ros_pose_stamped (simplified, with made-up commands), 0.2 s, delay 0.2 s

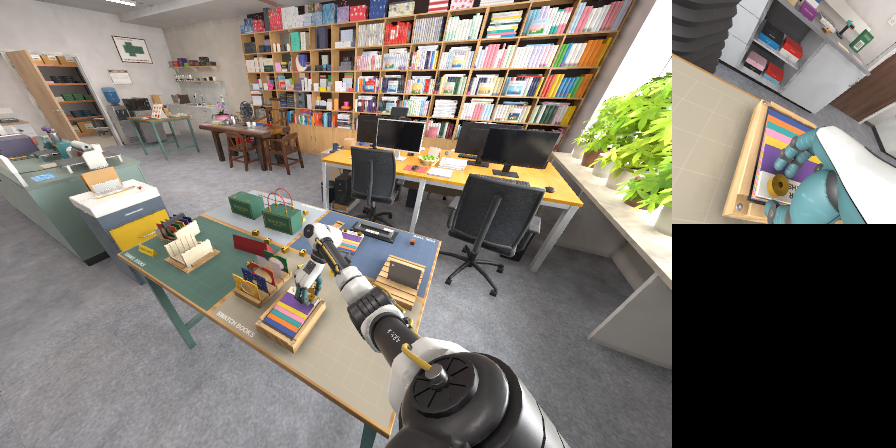R 483 -385 76, 0 0 -100, 0 100 0, 33, tips 15 23 124, 24 71 125, 6 71 125, -10 41 66, -21 39 59. Base. Head -46 32. Camera 56 -69 712, 59 -60 -54, -72 -70 0
pose: {position: {x: 0.4832, y: -0.3846, z: 0.0763}, orientation: {x: 0.002, y: 1.000, z: 0.000, w: 0.001}}
gripper: {position: 0.0330}
thumb: {thumb_x: 0.0152, thumb_y: 0.0228, thumb_z: 0.1240}
index: {index_x: 0.0242, index_y: 0.0710, index_z: 0.1251}
middle: {middle_x: 0.0060, middle_y: 0.0707, middle_z: 0.1249}
ring: {ring_x: -0.0099, ring_y: 0.0405, ring_z: 0.0664}
little: {little_x: -0.0212, little_y: 0.0387, little_z: 0.0595}
base: {forward: 0.0000, left: 0.0000, turn_left: 0.000}
head: {pan: -0.799, tilt: 0.564}

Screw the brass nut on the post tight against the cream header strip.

pose: {position: {x: 0.4844, y: -0.3844, z: 0.0763}, orientation: {x: 0.002, y: 1.000, z: 0.000, w: 0.001}}
gripper: {position: 0.0274}
thumb: {thumb_x: 0.0152, thumb_y: 0.0268, thumb_z: 0.1240}
index: {index_x: 0.0242, index_y: 0.0670, index_z: 0.1251}
middle: {middle_x: 0.0060, middle_y: 0.0667, middle_z: 0.1249}
ring: {ring_x: -0.0099, ring_y: 0.0404, ring_z: 0.0658}
little: {little_x: -0.0207, little_y: 0.0388, little_z: 0.0588}
base: {forward: -0.0001, left: -0.0001, turn_left: 0.000}
head: {pan: -0.796, tilt: 0.564}
